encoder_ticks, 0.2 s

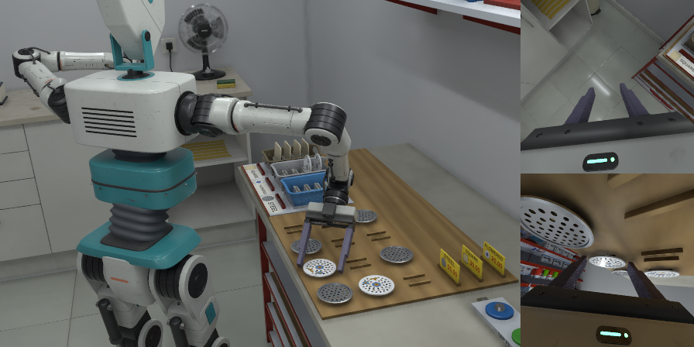R joints 51 95 -99 106 -93 95 8, 38 -528 847, -79 -5 -61, 6 -100 0, 98. L joints 125 64 -121 120 -97 69 56, 489 290 1040, 42 0 -91, 0 -100 0, 60. Torso joints 399. Base. Camera -1221 -1027 1665, 82 43 -38, 44 -90 -7
2627,3133,923,3254,993,3125,2142,98,3470,2778,675,3417,942,2834,2690,60,399,0,0,2048

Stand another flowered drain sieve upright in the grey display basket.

2626,3132,923,3253,992,3124,2143,72,3470,2778,675,3417,942,2834,2690,60,399,0,0,2048
